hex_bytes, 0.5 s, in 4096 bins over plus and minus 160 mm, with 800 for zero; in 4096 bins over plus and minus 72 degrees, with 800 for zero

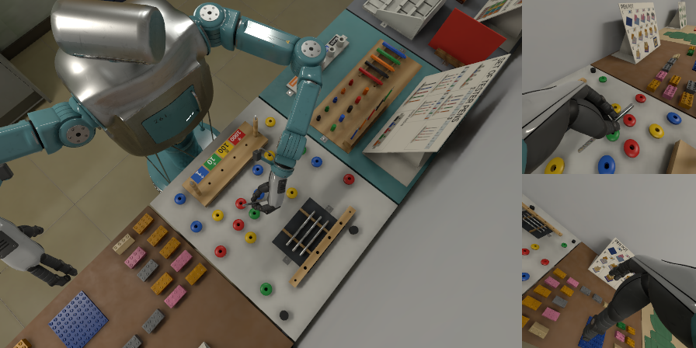R -415 664 46, 0 100 0, 68 0 -73, 96, tips 15 -12 123, 21 106 124, 4 106 125. L -9 948 214, -61 79 -9, -32 -15 93, 3, tips 15 -38 124, 21 -55 125, 4 -56 125. Base. Camera 1882, 1 95 31, 100 -1 0

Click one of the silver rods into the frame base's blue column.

8008008008008008000008008008008008008008008008009929B789A6CA98C8EEFFF800800800800800800800800800800800800
